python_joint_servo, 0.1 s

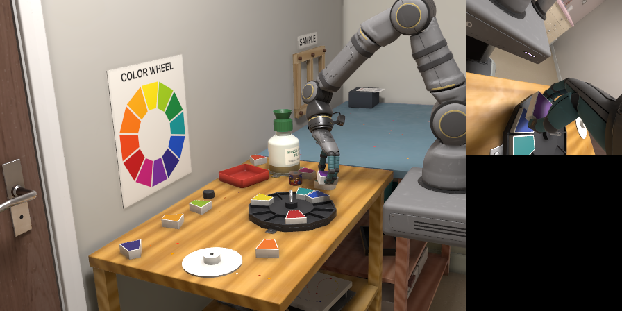R joints -9 15 -10 121 35 69 -157, 346 79 85, 14 7 -99, -68 73 -4, 43, tips 13 12 104, 17 66 105, 3 67 105. Torso joints 532. Base. Camera -123 1344 552, 48 -83 -29, -87 -49 -6
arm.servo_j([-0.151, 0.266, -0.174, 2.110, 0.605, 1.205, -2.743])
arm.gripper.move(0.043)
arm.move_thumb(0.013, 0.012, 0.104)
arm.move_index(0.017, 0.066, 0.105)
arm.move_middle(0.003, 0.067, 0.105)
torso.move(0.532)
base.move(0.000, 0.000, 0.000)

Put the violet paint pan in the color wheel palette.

arm.servo_j([-0.304, 0.463, -0.104, 1.876, 0.429, 1.425, -2.773])
arm.gripper.move(0.028)
arm.move_thumb(0.014, 0.031, 0.101)
arm.move_index(0.017, 0.053, 0.103)
arm.move_middle(0.003, 0.060, 0.104)
